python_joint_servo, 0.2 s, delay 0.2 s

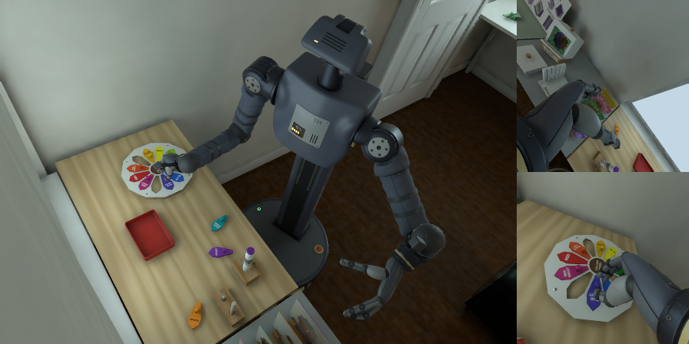R joints -5 11 5 112 -32 -113 111, 357 -424 69, 20 -17 -97, -54 -84 4, 22, tips 15 28 124, 24 66 126, 6 65 125, -10 40 66, -21 39 59. L joints 23 49 20 118 67 -90 89, 520 348 447, 42 -79 -45, -73 -59 35, 96, tips 15 12 123, 21 -106 124, 4 -106 125, -13 -107 122, -28 -104 102. Torso joints 747. Base. Camera 992 291 1317, -56 -28 -78, -57 81 12
right.servo_j([-0.088, 0.197, 0.081, 1.962, -0.559, -1.972, 1.943])
right.gripper.move(0.022)
right.move_thumb(0.015, 0.028, 0.124)
right.move_index(0.024, 0.066, 0.126)
right.move_middle(0.006, 0.065, 0.125)
right.move_ring(-0.010, 0.040, 0.066)
right.move_little(-0.021, 0.039, 0.059)
left.servo_j([0.407, 0.851, 0.343, 2.065, 1.171, -1.567, 1.550])
left.gripper.move(0.096)
left.move_thumb(0.015, 0.012, 0.123)
left.move_index(0.021, -0.106, 0.124)
left.move_middle(0.004, -0.106, 0.125)
left.move_ring(-0.013, -0.107, 0.122)
left.move_little(-0.028, -0.104, 0.102)
torso.move(0.747)
base.move(0.000, 0.000, 0.000)

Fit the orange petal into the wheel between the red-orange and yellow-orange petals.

right.servo_j([-0.045, 0.193, -0.090, 2.009, -0.591, -1.939, 1.833])
right.gripper.move(0.023)
right.move_thumb(0.015, 0.027, 0.124)
right.move_index(0.024, 0.067, 0.126)
right.move_middle(0.006, 0.066, 0.125)
right.move_ring(-0.010, 0.040, 0.065)
left.servo_j([0.408, 0.851, 0.342, 2.066, 1.170, -1.568, 1.551])
